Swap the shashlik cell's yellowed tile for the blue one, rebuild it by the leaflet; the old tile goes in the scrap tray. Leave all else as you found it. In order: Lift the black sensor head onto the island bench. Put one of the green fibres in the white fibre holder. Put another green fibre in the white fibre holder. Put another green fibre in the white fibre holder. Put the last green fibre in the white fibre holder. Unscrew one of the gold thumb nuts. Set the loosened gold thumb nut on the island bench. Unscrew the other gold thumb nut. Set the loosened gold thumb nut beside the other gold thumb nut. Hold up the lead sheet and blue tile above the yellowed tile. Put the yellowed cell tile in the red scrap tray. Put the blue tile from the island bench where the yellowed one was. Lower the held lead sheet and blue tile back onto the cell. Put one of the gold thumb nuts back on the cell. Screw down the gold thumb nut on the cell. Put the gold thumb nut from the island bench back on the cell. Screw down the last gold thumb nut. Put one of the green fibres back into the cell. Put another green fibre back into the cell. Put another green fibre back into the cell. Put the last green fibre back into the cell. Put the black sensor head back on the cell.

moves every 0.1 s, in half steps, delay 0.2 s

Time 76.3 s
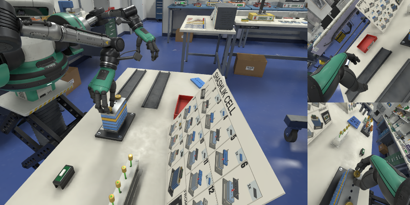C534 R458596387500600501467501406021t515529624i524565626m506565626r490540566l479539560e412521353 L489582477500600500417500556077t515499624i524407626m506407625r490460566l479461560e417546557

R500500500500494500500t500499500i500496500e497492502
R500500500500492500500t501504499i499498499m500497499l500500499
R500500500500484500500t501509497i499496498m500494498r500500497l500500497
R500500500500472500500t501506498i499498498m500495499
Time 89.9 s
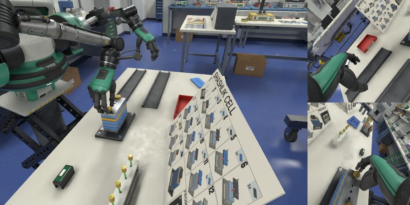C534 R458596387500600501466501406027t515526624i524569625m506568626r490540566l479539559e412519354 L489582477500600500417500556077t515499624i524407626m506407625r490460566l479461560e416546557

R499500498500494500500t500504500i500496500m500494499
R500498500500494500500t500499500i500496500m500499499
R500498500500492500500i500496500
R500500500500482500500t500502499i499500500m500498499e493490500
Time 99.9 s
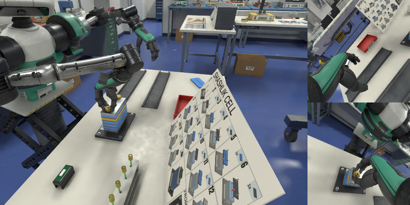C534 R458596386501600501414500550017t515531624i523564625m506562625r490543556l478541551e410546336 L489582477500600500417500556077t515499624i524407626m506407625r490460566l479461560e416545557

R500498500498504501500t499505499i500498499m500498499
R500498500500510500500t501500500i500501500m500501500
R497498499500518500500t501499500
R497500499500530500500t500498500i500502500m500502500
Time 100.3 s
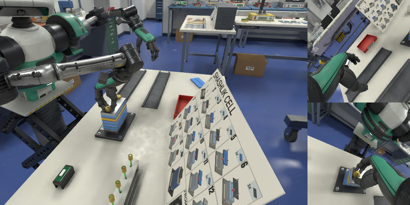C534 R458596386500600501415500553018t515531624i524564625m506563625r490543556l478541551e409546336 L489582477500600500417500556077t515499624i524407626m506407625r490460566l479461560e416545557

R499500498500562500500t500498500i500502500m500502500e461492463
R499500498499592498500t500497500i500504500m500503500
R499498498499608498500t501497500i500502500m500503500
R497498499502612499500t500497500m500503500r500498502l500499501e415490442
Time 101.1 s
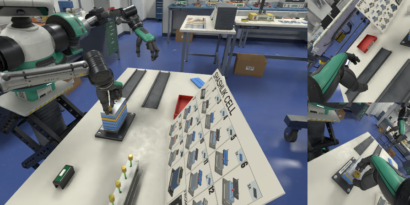C534 R458596385500600499520501598028t515525625i524568625m506568625r490541561l478540555e385543318 L489582477500600500417500556077t515499624i524407626m506407625r490460566l479461560e416545557

R499496503501598497500r500500502
R499500503501588497500r500500503l500500502e470452504
R501496502501584497500
R499500503500584500500r500500502l501500502e506484506
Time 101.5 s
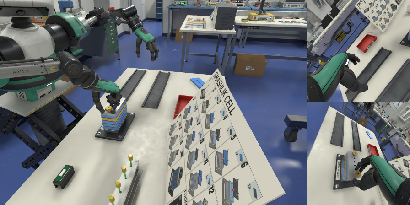C534 R458595385500600500579500562029t515525625i524569625m506568625r490541563l478540557e375534317 L489582477500600500417500556077t515499624i524407626m506407625r490460566l479461560e416546557

R498500504499584498500e526512505
R500500504499592498500r500499501
R502498503499602498500r500499501l500500501
R504498502497610499500
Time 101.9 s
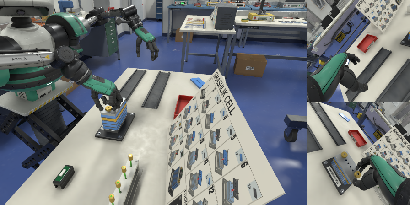C534 R457595386500600501600500505029t515525625i524569625m506568625r490541565l479539559e379532319 L489582477500600500417500556077t515499624i524407626m506407625r490460566l479461560e416546557

R501500502497612499500e593466567
R501500502498612501500e589466577
R500498500498612501500e581466586
R500498500498612501500
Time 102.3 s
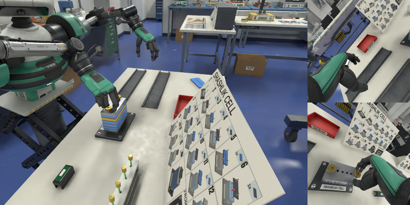C534 R458596387501600502574501433029t515525625i524569625m506568625r490540566l478539559e396525331 L489582477500600500417500556077t515499624i524407626m506407625r490460566l479461560e416546557

R500500500497612502500e563488579
R500502500498612504500e545464588
R500498500499612503500e532464583
R501496502498584501500
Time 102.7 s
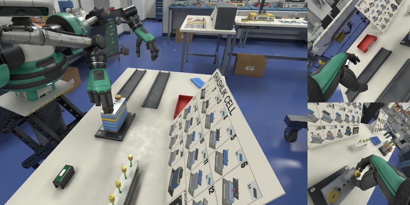C534 R458596387501600501503501400029t515525625i524569625m506568625r490540566l478539559e408520348 L489582477500600500417500556077t515499624i524407626m506407625r490460566l479461560e416546557

R500498500498540501500
hold
hold
Rt500501500
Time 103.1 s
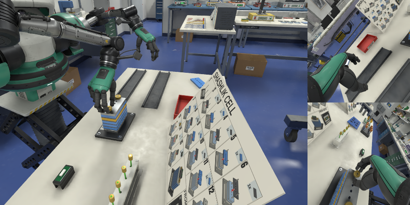C534 R458596387501600500466501406029t515525625i524569625m506568625r490540566l478539559e411519355 L489582477500600500417500556077t515499624i524407626m506407625r490460566l479461560e416546557

Rt500506500i500496500m501495500
R499500498500498500500
R499500498500496500500t500506500i500496500m500495500
R499500498502494499500t500505500i500496500m499500500
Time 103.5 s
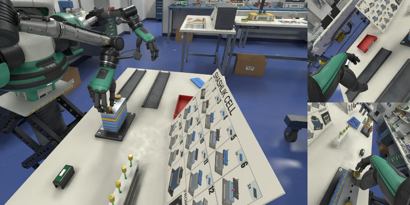C534 R458596387501600500467500406022t515529625i524566625m507565625r490540566l478539559e411519354 L489582477500600500417500556077t515499624i524407626m506407625r490460566l479461560e416546557

R500498500500492500500t500500499i500496500m500501500
R500498500500490500500i500495500
R500500500500482500500t500506498i500499499m500498499
R500500500500468500500t501511498i499498499m500495499r500500498l501500498
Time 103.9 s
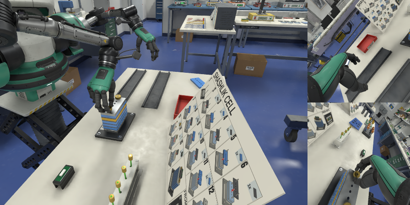C534 R458596387501600501472501404020t515529624i524563626m506565625r490540566l478539559e411518354 L489582477500600500417500556077t515499624i524407626m506407625r490460566l479461560e416546557

R497500499500438500500t500509499m500496499r500500497e476482480
R497498499500408500500t500509498i499497499l501500497
R496498498500392500500t500510498i500496499m500496499r500500497
R498500497500390500500t499511497r500500497l500500498e440494433
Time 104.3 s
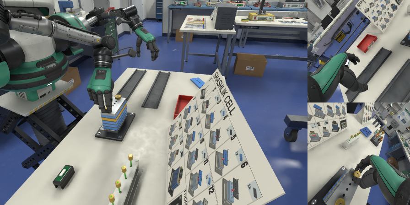C534 R458595387501600501514501401018t516531625i523564625m506564625r490540563l479539557e406516349 L489582477500600500417500556077t515499624i524407626m506407625r490460566l479461560e416546557

R498500497500390500500t499512497i499495499m500495498l500500498
R499500498500390500500r500500497l500500498e422512423
R499500498500390500500l500501498
R498500497500390500500t499512496r500501497l500501498
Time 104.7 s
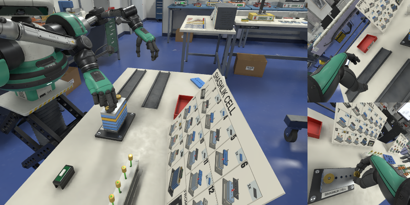C534 R458595387500600500580500440017t516532625i523563625m507564625r490540560l479540555e393516335 L489582477500600500417500556077t515499624i524407626m506407625r490460566l479461560e416546557

R500500496502396499500e422544435
R501500497502402499500r500501498l500501498
R501500497502408499500
R501500497503414501500
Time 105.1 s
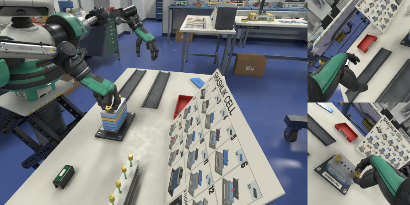C534 R457595386500600500599500510017t516532624i523563625m507564625r490541557l478541552e378524322 L489582477500600500417500556077t515499624i524407626m506407625r490460566l479461560e416545557

R503500498503416501500t499511497m499494498r499501499l500501499e490556476
R502500499503416501500
R502500499503414501500
R502500499503408501500i500495498r500502499
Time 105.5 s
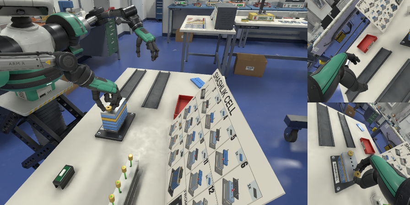C534 R457595386501600499575500566017t516532624i523563625m506564625r490542556l478542551e375534317 L489582477500600500417500556077t515499624i524407626m506407625r490460566l479461560e416546557

R502500499501398502500
R502500499501392502500
R503500501503388501500e583524536
R503500501503388501500
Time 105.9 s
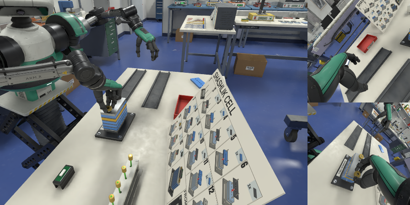C534 R458595385501600499515501599016t515532624i524563625m506564625r490543555l478542551e385543319 L489582477500600500417500556077t515499624i524407626m506407625r490460566l479461560e416546557

R501498502501390502500
R501500502499390503500e583508562
R501500502499388503500
R501492502499412503500e555494555
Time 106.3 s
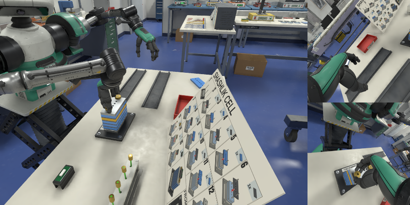C534 R458595385502600501440500580016t515532624i524563625m506564625r490543555l478542551e402546329 L489582477500600500417500556077t515499624i524407626m506407625r490460566l479461560e416546557

R499482503499456503500e530486533
R499476503
R498480501498498501500
R498488501
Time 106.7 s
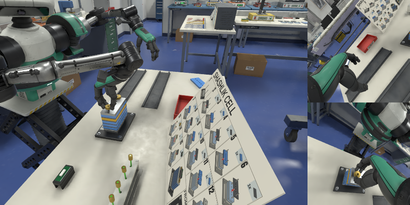C534 R458593386501600501414500551016t514532624i524563625m506564625r490543555l478542551e409544336 L489582477500600500417500556077t515499624i524407626m506407625r490460566l479461560e416546557

R500494500
hold
Rt501511497m500493497
hold
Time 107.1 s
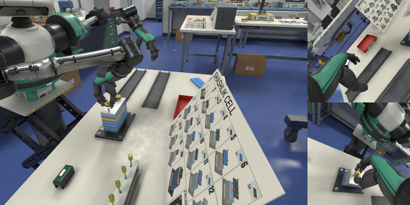C534 R458591386500600501414500550016t514532624i524563625m506564625r490543555l478542551e410543337 L489582477500600500417500556077t515499624i524407626m506407625r490460566l479461560e416546557

R498498501
hold
R500496500
R499494498500502500500
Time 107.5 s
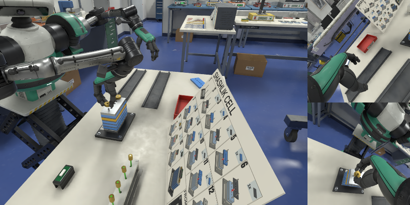C534 R458591386500600501414500551016t515532624i524563625m506564625r490543555l478542551e410543337 L489582477500600500417500556077t515499624i524407626m506407625r490460566l479461560e416546557

R496494490500508500500
R491498477500516500500
R487500463500526500500
R483502454500534500500
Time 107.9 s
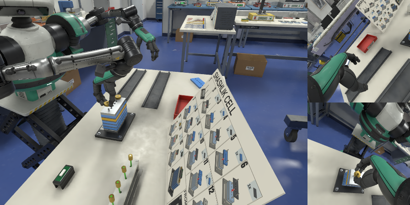C534 R457590384500600500417500555016t515532624i524563625m506564625r490543555l478542551e408543334 L489582477500600500417500556077t515499624i524407626m506407625r490460566l479461560e416546557

R483504449500538500500
R484506451502538499500e446498458
R484508456500538500500e446500463
R485512457500538500500e449506466
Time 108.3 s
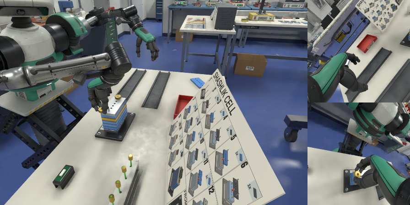C534 R454591374501600501434500575016t515532624i524563625m506564625r490543555l478542551e398544325 L489582477500600500417500556077t515499624i524407626m506407625r490460566l479461560e416546557

R486522462500538500500
R488530465500538500500
R490538469500536500500
R490542473500536500500
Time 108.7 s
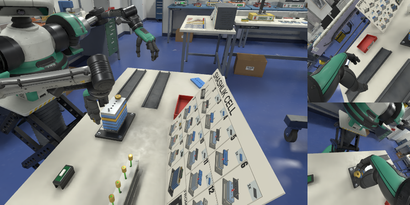C534 R451596365501600500457500590016t515532624i524563625m506564625r490543555l478542551e387546319 L489582477500600500417500556077t515499624i524407626m506407625r490460566l479461560e416546557

R490544476500538500500
R491544475500538500500
R491544475502536499500e456510485
R493540476502534499500
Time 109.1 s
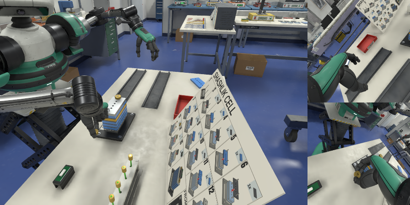C534 R449605360500600500482500598016t515532624i524563625m506564625r490543555l478542551e378550315 L489582477500600500417500556077t515499624i524407626m506407625r490460566l479461560e416546557

R493540481500530500500
R493546485500524500500
R496550490499516498500
R498544497
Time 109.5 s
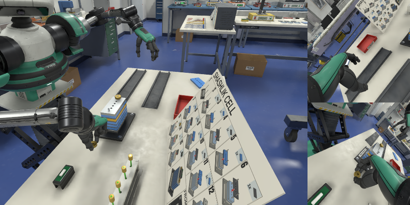C534 R448614356500600500504500600016t515532624i524563625m506564625r490543555l478542551e371553313 L489582477500600500417500556077t515499624i524407626m506407625r490460566l479461560e416546557

R500534500
R500522500
R500512500
hold
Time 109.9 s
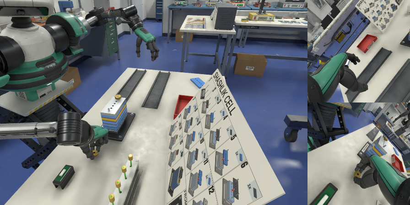C534 R448622355501600500507500600016t515532624i524563625m506564625r490543555l478542551e371555313 L489582477500600500417500556077t515499624i524407626m506407625r490460566l479461560e416546557

hold
hold
Rt501505499i499498500m500496499
Rt500501500i500499500m500499500
Rt500499500i500501500m500501500
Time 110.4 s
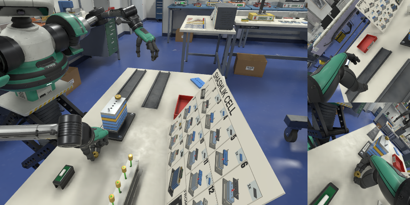C534 R448622355501600500507500600016t515532624i524563625m506564625r490543555l478542551e371556313 L489582477500600500417500556077t515499624i524407626m506407625r490460566l479461560e416546557

Rt500499500i500502500m500502500
Rt500498500i500503500m500503500
Rt500498500i500503500m500503500
Rt500496500m500503500
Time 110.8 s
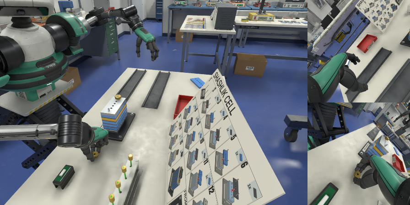C534 R448622355501600500507500600020t515530625i524565625m506566625r490543555l478542551e371556313 L489582477500600500417500556077t515499624i524407626m506407625r490460566l479461560e416546557

Rt500496500i500502500m500501500r500499502l500499501
Rr500498506l501498505
Rr500498504l501497505
R500488500i500501500r500498507l501498505
